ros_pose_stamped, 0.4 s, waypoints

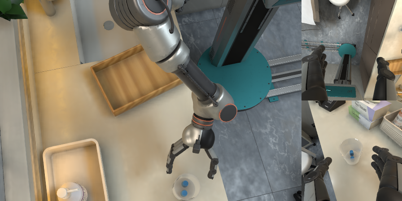R 538 -490 122, 69 -32 -64, -42 -91 0, 104, tips 0 -62 145, 23 60 147, 0 60 147, -23 60 147. L 478 -74 372, 0 0 -100, 0 -100 0, 126, tips 0 76 145, 23 -74 147, 0 -74 147, -23 -74 147. Camera 630 -631 1105, -31 7 -95, 22 98 0
right_pose: {position: {x: 0.5383, y: -0.4896, z: 0.1220}, orientation: {x: 0.885, y: -0.196, z: 0.412, w: 0.091}}
right_gripper: {position: 0.1043}
right_thumb: {thumb_x: 0.0000, thumb_y: -0.0621, thumb_z: 0.1451}
right_index: {index_x: 0.0230, index_y: 0.0599, index_z: 0.1467}
right_middle: {middle_x: 0.0000, middle_y: 0.0599, middle_z: 0.1467}
right_ring: {ring_x: -0.0230, ring_y: 0.0599, ring_z: 0.1467}
left_pose: {position: {x: 0.4783, y: -0.0738, z: 0.3716}, orientation: {x: 1.000, y: 0.000, z: 0.000, w: 0.000}}
left_gripper: {position: 0.1261}
left_thumb: {thumb_x: 0.0000, thumb_y: 0.0758, thumb_z: 0.1449}
left_index: {index_x: 0.0230, index_y: -0.0741, index_z: 0.1465}
left_middle: {middle_x: 0.0000, middle_y: -0.0741, middle_z: 0.1465}
left_ring: {ring_x: -0.0230, ring_y: -0.0741, ring_z: 0.1465}

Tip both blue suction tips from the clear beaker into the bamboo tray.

right_pose: {position: {x: 0.5719, y: -0.5052, z: 0.0835}, orientation: {x: 0.885, y: -0.195, z: 0.412, w: 0.088}}
right_gripper: {position: 0.0923}
right_thumb: {thumb_x: 0.0000, thumb_y: -0.0573, thumb_z: 0.1452}
right_index: {index_x: 0.0230, index_y: 0.0518, index_z: 0.1467}
right_middle: {middle_x: 0.0000, middle_y: 0.0517, middle_z: 0.1467}
right_ring: {ring_x: -0.0230, ring_y: 0.0517, ring_z: 0.1467}
left_pose: {position: {x: 0.4785, y: -0.0741, z: 0.3714}, orientation: {x: 1.000, y: 0.000, z: 0.000, w: 0.000}}
